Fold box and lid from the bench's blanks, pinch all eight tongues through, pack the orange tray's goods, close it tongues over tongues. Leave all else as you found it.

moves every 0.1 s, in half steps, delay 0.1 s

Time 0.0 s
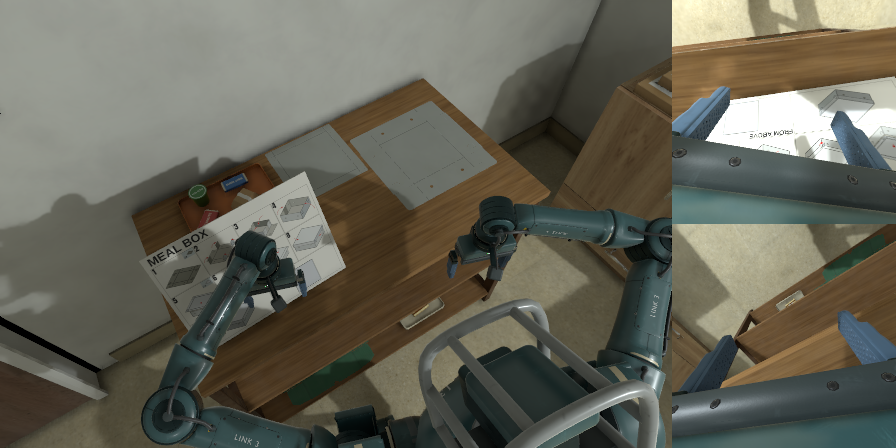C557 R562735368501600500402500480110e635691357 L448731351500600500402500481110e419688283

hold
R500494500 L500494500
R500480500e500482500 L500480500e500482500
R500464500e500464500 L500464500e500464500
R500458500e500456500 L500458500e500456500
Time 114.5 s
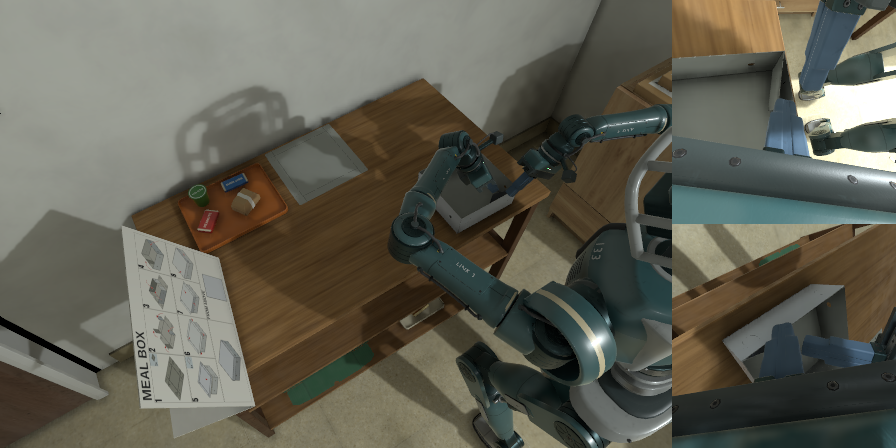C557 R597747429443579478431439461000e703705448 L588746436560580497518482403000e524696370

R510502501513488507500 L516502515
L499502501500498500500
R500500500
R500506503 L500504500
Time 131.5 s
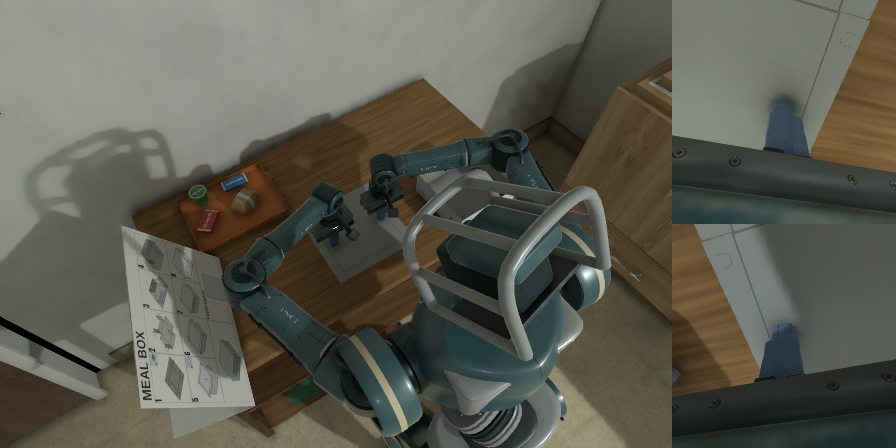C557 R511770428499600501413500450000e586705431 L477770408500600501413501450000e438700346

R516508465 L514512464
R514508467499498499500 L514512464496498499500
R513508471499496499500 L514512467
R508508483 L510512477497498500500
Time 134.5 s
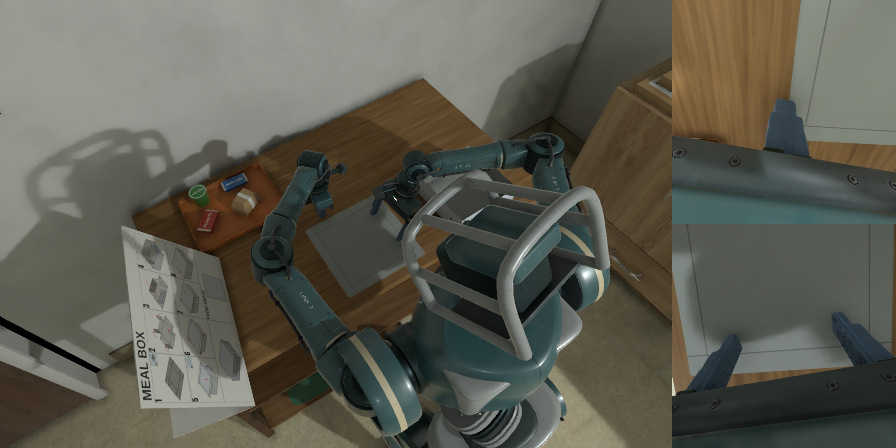C557 R513765419466592479443497582100e607710431 L466765432500600499544499410000e452700359

R500524500500502500500 L499526501
R500528500 L501524499
R500520500 L500516500
hold
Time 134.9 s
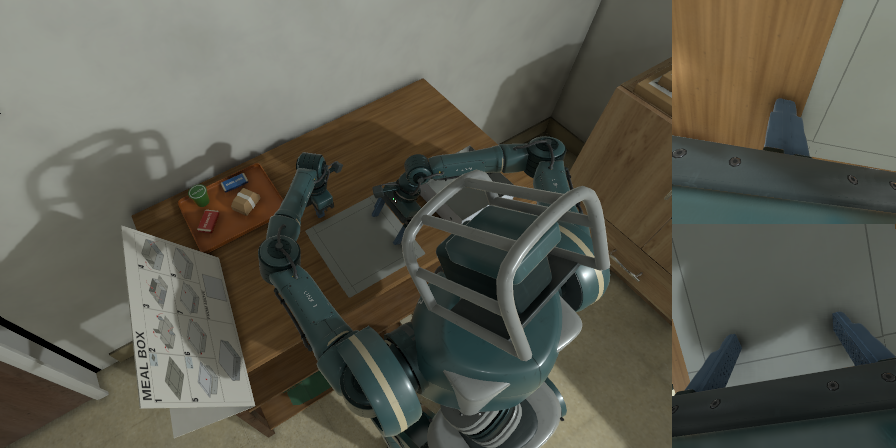C557 R513769419464591478449500586100e608713431 L466770433501600500552500414000e454703360

hold
R500514500 L502502491501500501500
L506502481503500503500
L508502480
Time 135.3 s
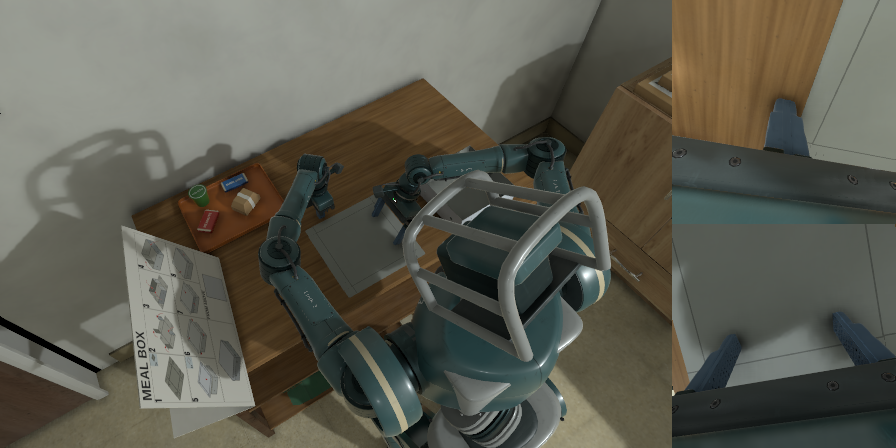C557 R513769419463590478449500586100e608713431 L466770433500600501552501414000e453703360

L507504487
L503502494
L504500496
L505490494
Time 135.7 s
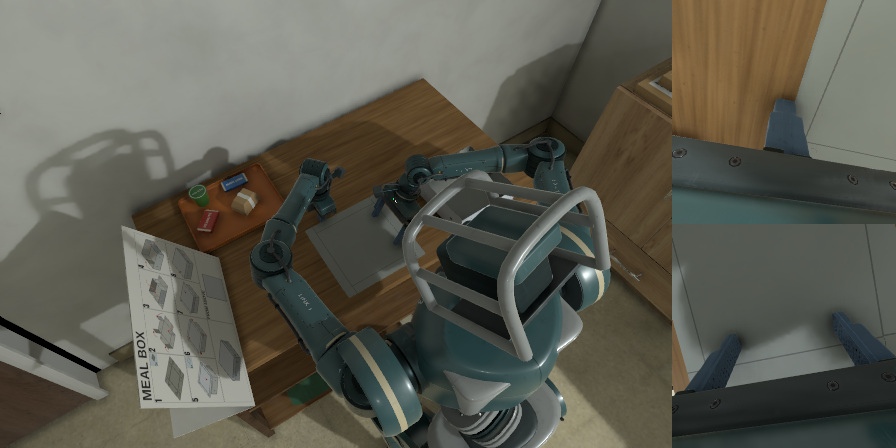C557 R513769419463590478449500586100e608713431 L467770430499600503552503414000e450702358

L507480493
L507478493
L505486494
L499500507497500497500
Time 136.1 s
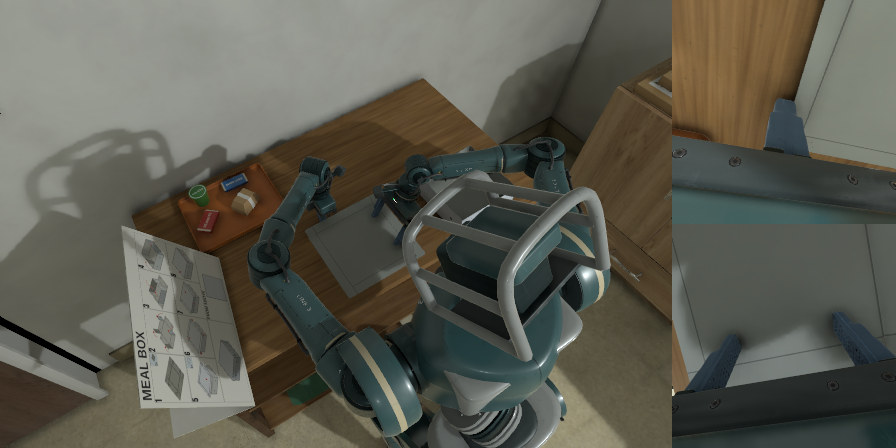C557 R513769418464590478448500586100e608713431 L467767429499600502551503414000e449700357

L492512520496500496500
L492520517
L497520506
L501514496
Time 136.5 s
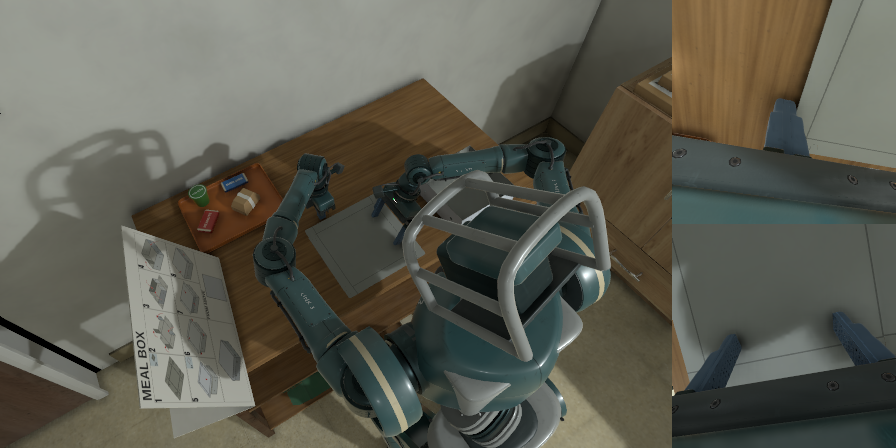C557 R513769419464590478448500586100e608713431 L466768431501600500552500414000e452702359

L505506488
L504496490
L503490494
L504486493499500501500
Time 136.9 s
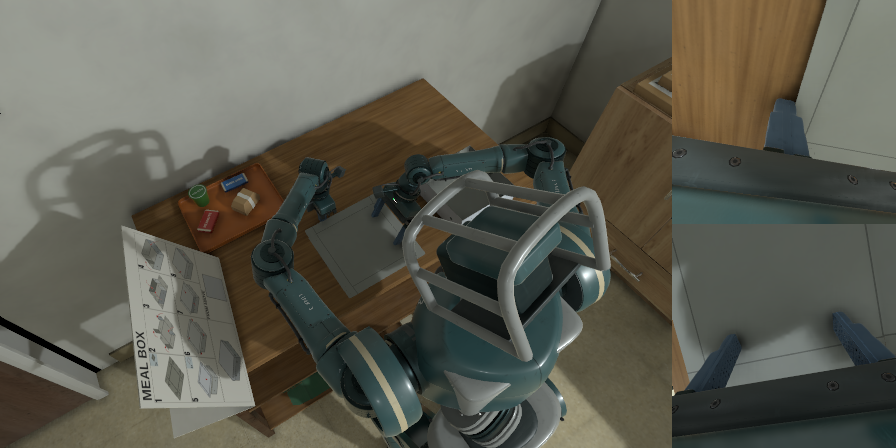C557 R513769418464590478448500586100e608713431 L467770430500600501551500414000e450702358

L507484490
L509486484
L512492478
L513500474
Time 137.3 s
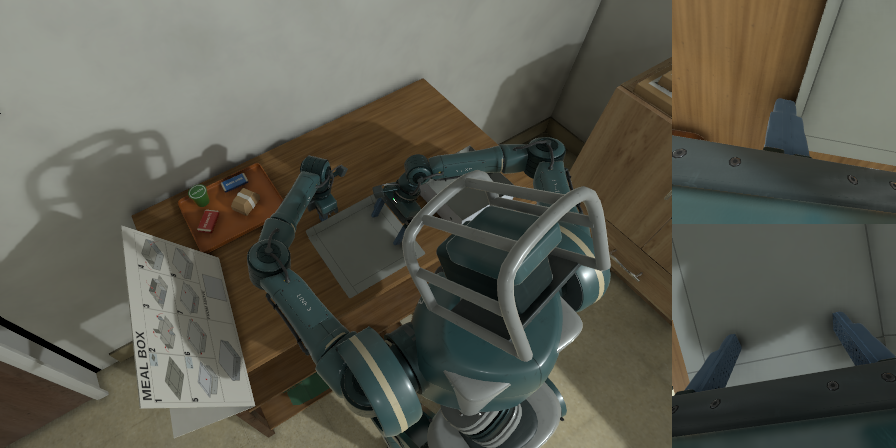C557 R513769418464590478448500586100e608713431 L469766428500600501551501414000e449700357

L513508474
L511514480
L508518486
L504514493
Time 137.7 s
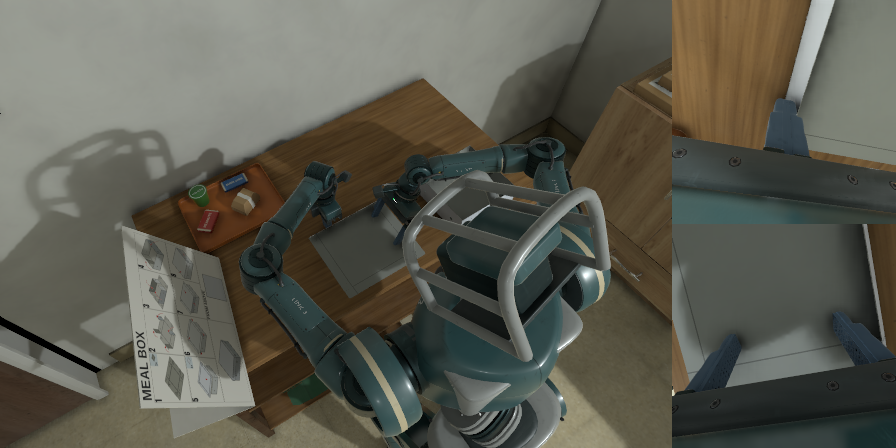C557 R513769418464590478448500586100e608713431 L471767423500600501551501414000e445699354

L501506496
L507490487
L513478477
L516480474
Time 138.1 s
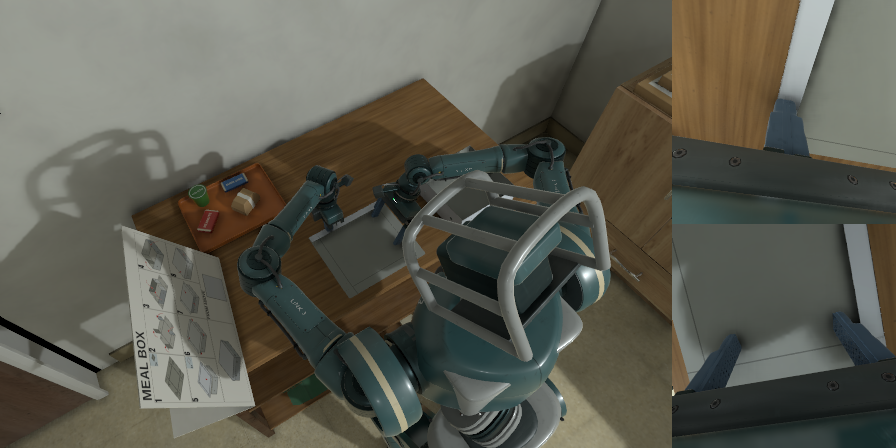C557 R513769418464590478448500586100e608713431 L473768421500600500552500414000e444700353

L512492478
L508500488
hold
hold
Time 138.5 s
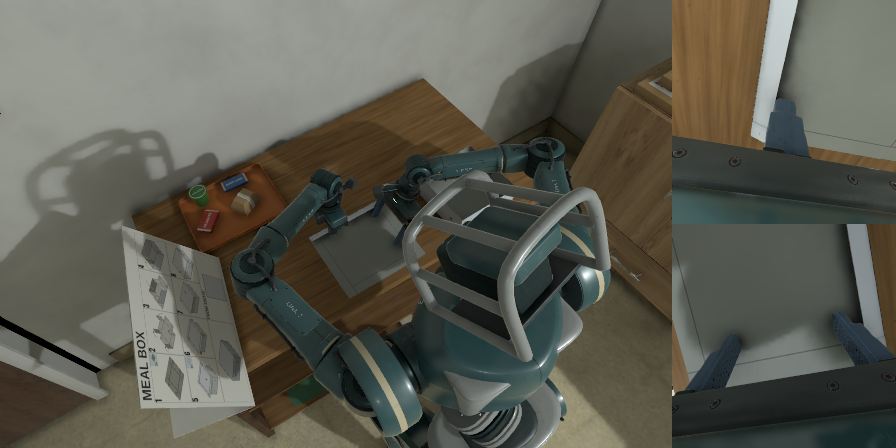C557 R513769418464590478448500586100e608713431 L475765416500600501551501414000e442698350

L499500501
hold
hold
hold
L500500503
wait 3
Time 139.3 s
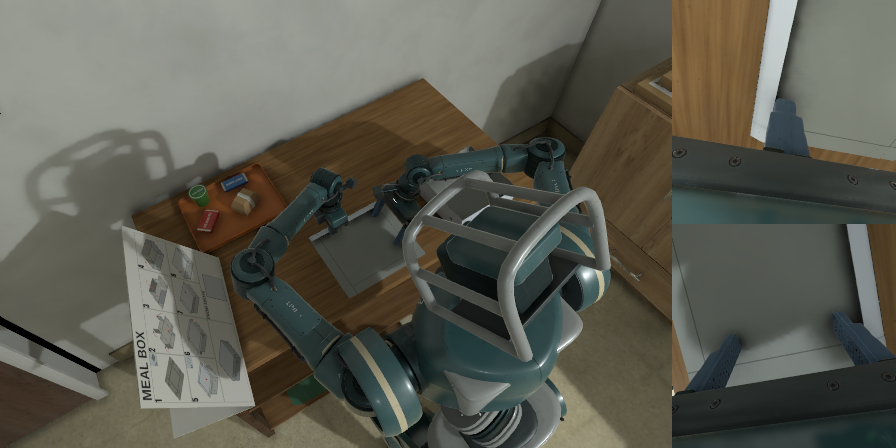C557 R513769419464590478448500586100e608713431 L475765416500600501551500414000e442698351

L499520499
L497534497499498499500e500506500
L497526500e501504501
L496504507e503498503
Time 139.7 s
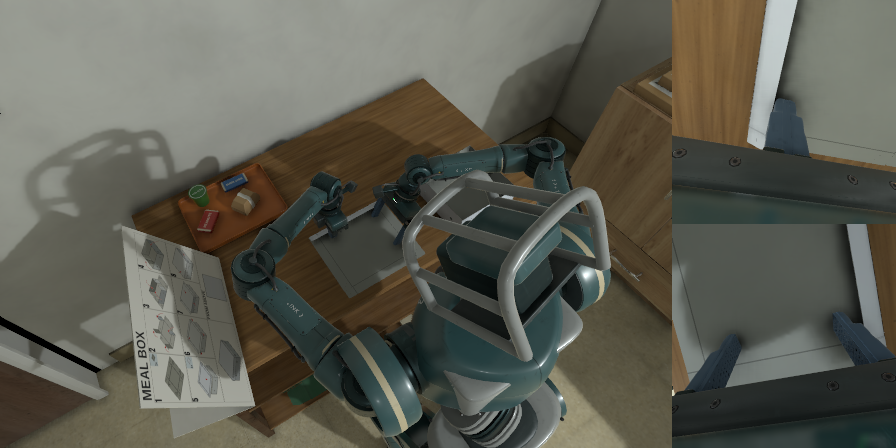C557 R513769419464590478448500586100e608713431 L475769416500600500552500415000e442699351

L492490514e504498504
L487482520
L484486526
L481492529
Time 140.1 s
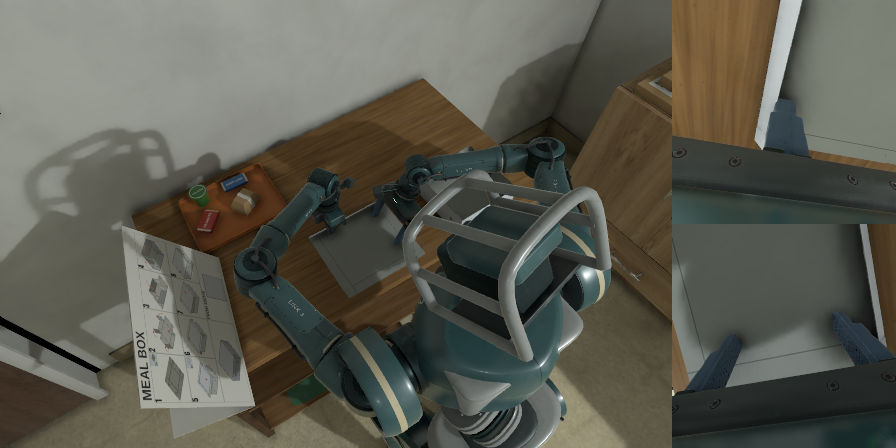C557 R513769419463590478449500586100e608713431 L474766419501600500552499415000e443698352

L487498520501500501500
hold
L501498496
R501516501 L507490487
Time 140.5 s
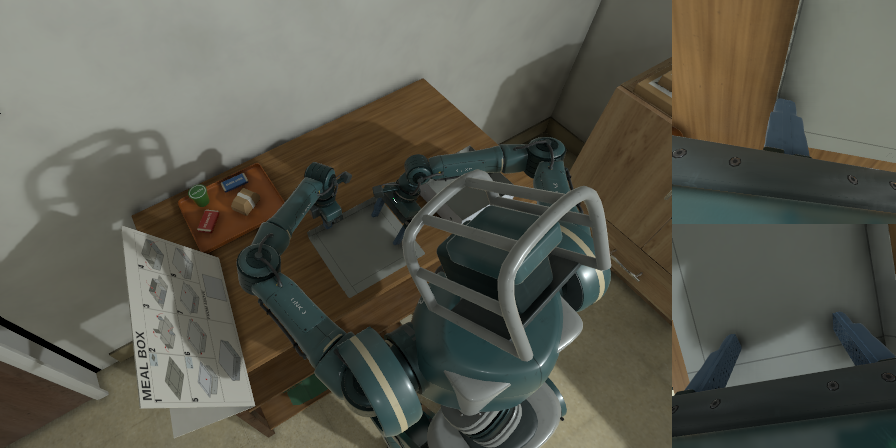C557 R513769419463590478449500586100e608713431 L472766421500600500552500415000e445698353

L507474490
L504460490
L502468453
L506482411
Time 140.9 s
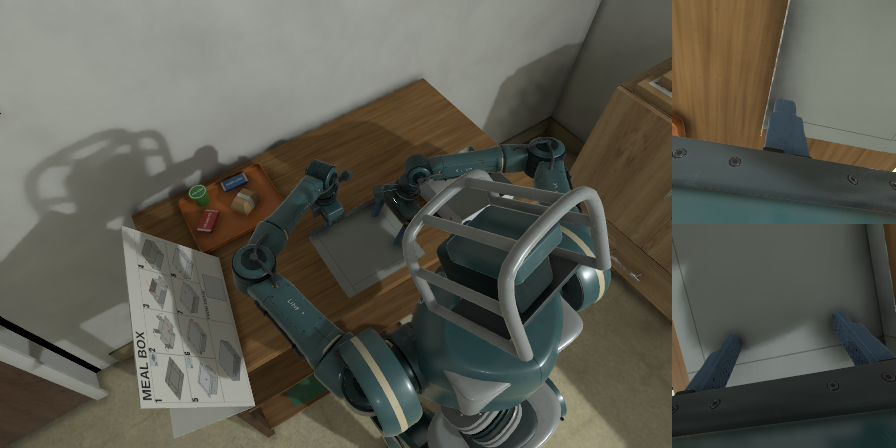C557 R513769419463590478449500586100e608713431 L473759418500600501552501415000e443695351

L512492386
L521494386497500500500
L538500391
L554504400
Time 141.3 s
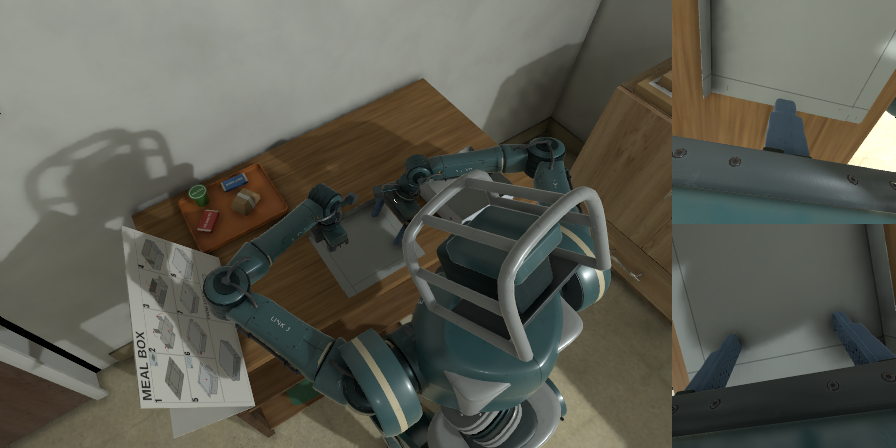C557 R513769419463590478449500586100e608713430 L477757395500600501552501415000e433692338

L574508414e497494494
L586512427e512494519
L595516435e526496540
L591522443
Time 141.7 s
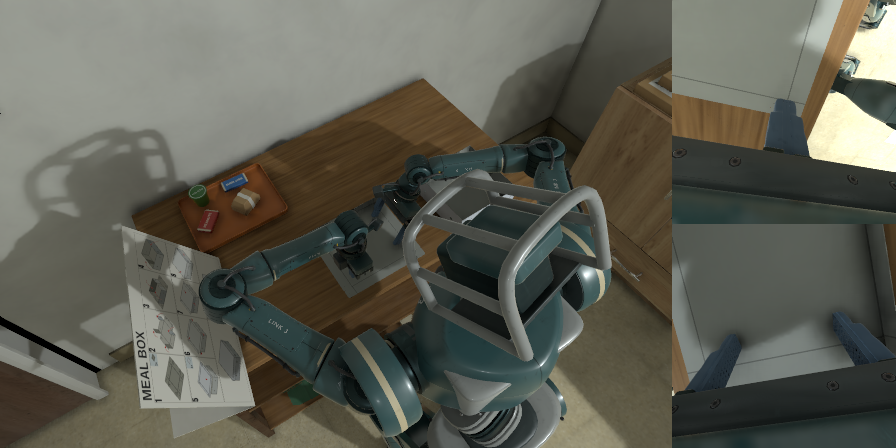C557 R513769419463590478449500586100e608713430 L493759378500600501552501415000e432690336

L559542465
L522562488
L500556500
L497536503500500500500
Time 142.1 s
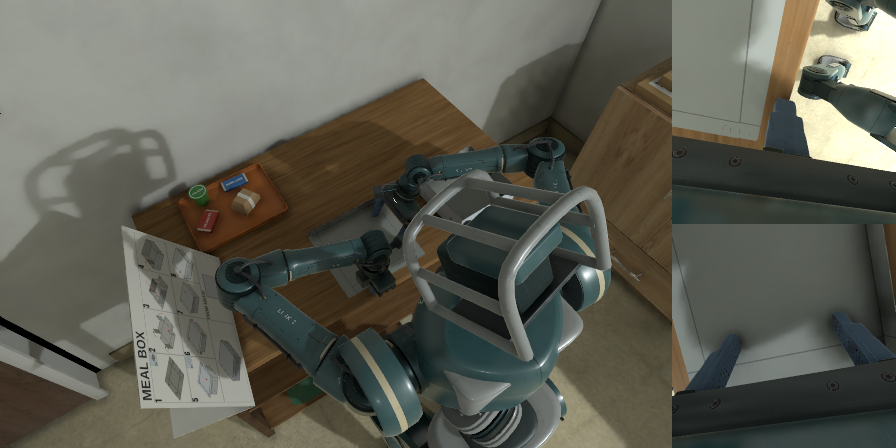C557 R513769419463590478449500586100e608713431 L503768372500600500552500415000e436694343

L499516504
hold
hold
L495508514499500499500
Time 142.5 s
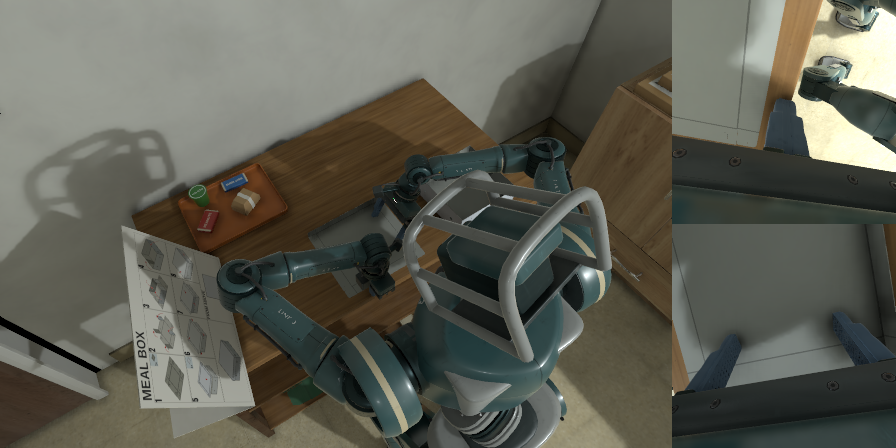C557 R513769419463590478449500586100e608713430 L503769372500600500552500415000e436696344

L494502524496500499500
L493502529
L494502519500500500500
L495502512
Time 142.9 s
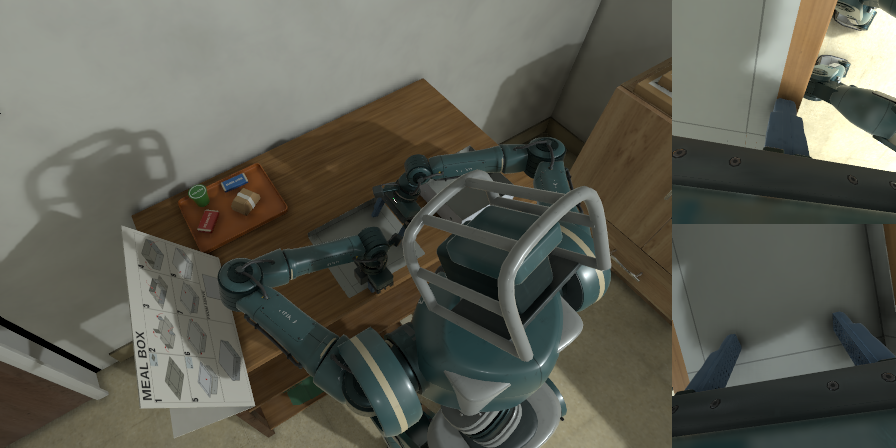C557 R513769419463590478449500586100e608713430 L503769375501600498552498414000e437697344

L495498512
L495488512
L495478512
L495476512
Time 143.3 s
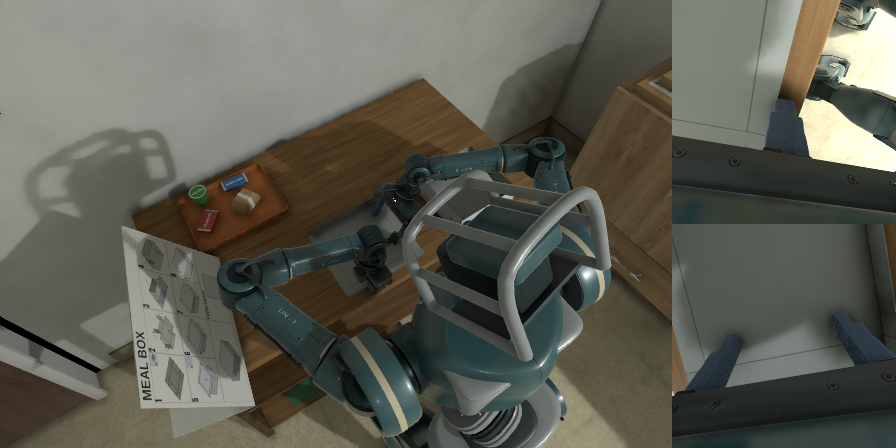C557 R513769419463590478450500586100e608713430 L502768375501600498552498414000e437696344

L496484510
L503498497503500500500
L511510485504500501500
L508520486
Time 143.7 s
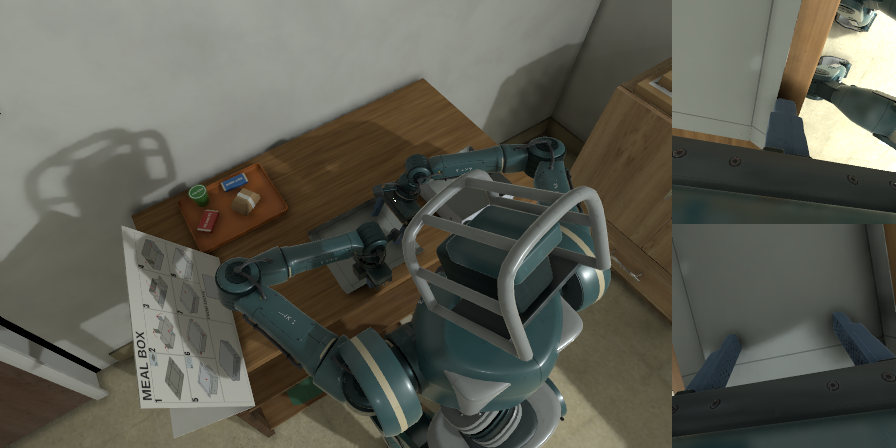C557 R513769419463590478450500586100e608713431 L502766375501600499552499415000e436695344

L503522497
L496514507
L493504513
L492494512
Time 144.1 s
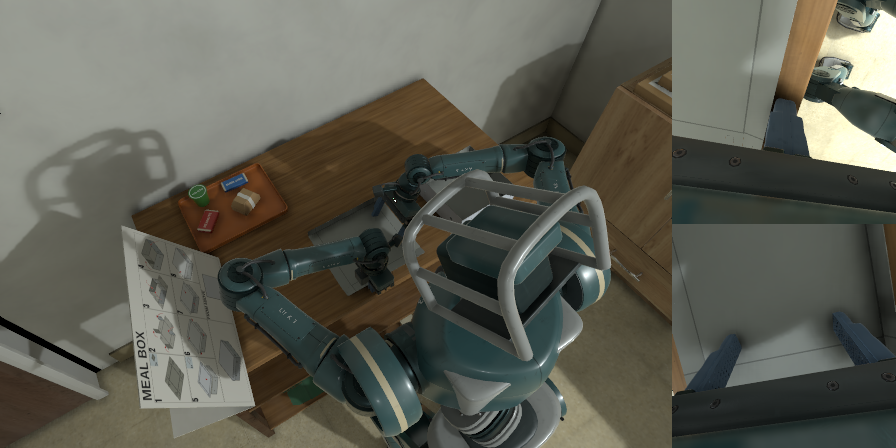C557 R513769419463590478450500586100e608713431 L503769375500600500552500414000e437697344

L495488509
L493484510
L492484512
L489486517
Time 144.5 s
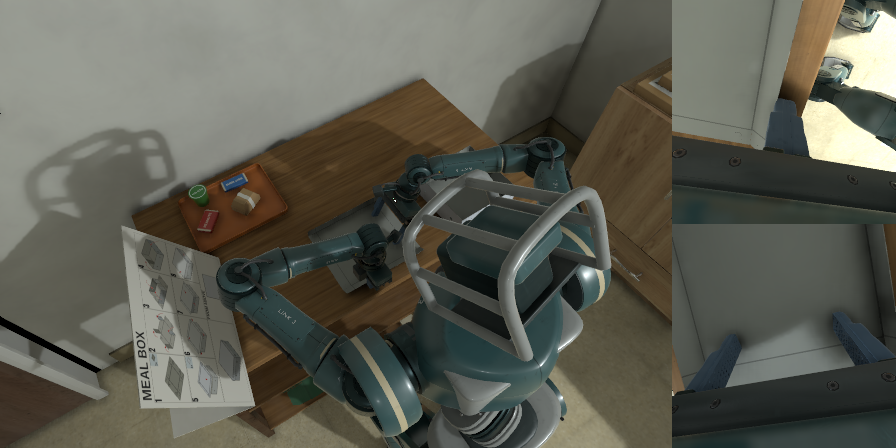C557 R513769419463590478450500586100e608713430 L502767377500600500552500414000e437696344

L487490523e497488497
L483498528e499492499
L483508528
L488516522
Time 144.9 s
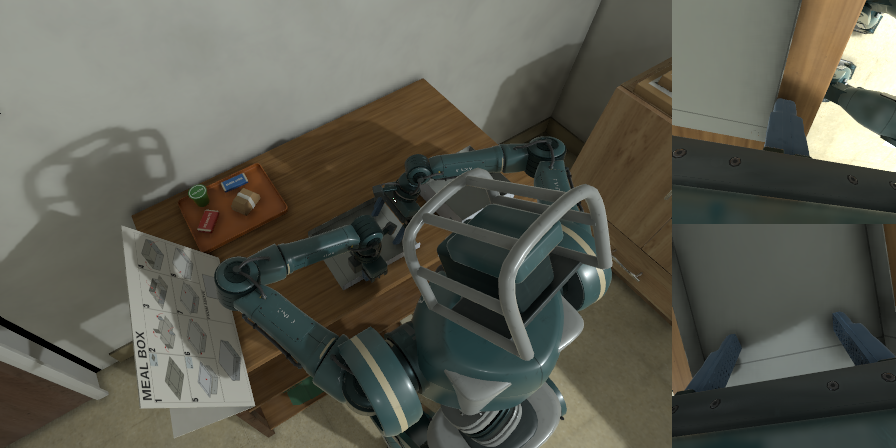C557 R513769419463590478450500586100e608712430 L499765381500600500552500414000e436694343

L492518514
L496512507
L496504504
L492488514
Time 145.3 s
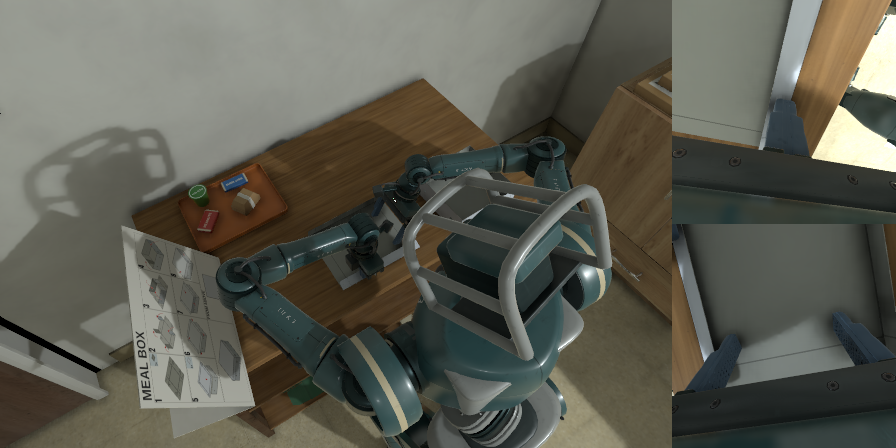C557 R513769419463590478450500586100e608712430 L497767384500600500552500414000e436695344

L485476525
L484480529
L485492525
hold
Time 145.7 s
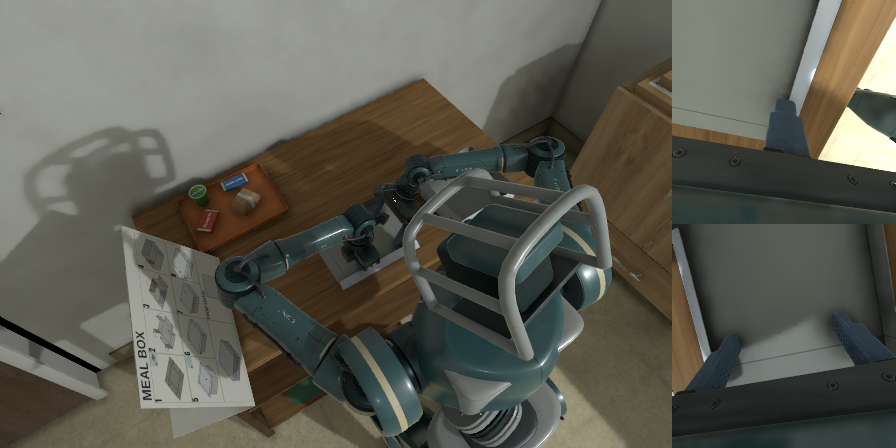C557 R513769419463590478450500586100e608712430 L494764388500600500552500415000e437694344

L497502506
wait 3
L500500500
hold
L500500500
hold
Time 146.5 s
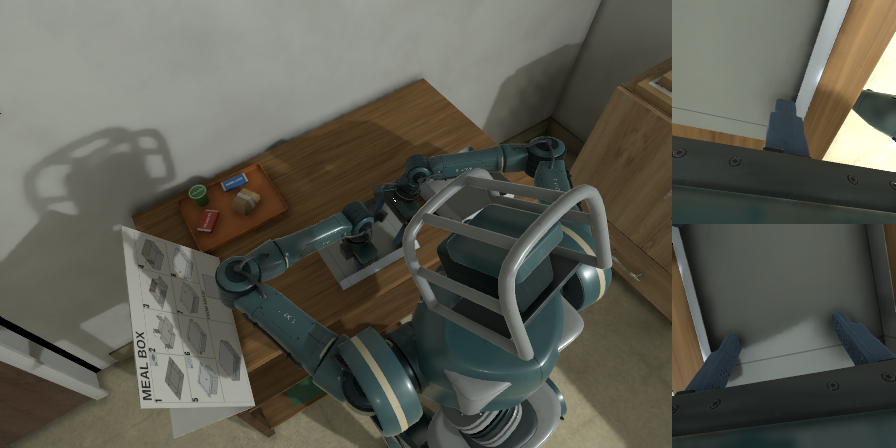C557 R513769419463590478450500586100e608712430 L494764389500600500552500415000e437694344

L500500500
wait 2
L499516501500502500500
L496528502
L499522499
L503504497
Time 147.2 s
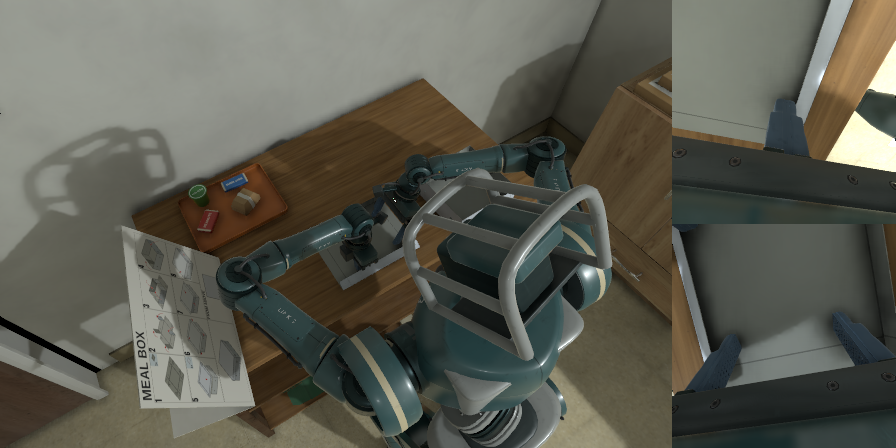C557 R513769419463590478450500586100e608712430 L494767389500600500551500414000e437695344

L507492490
L508488486
L513490477
L514494473
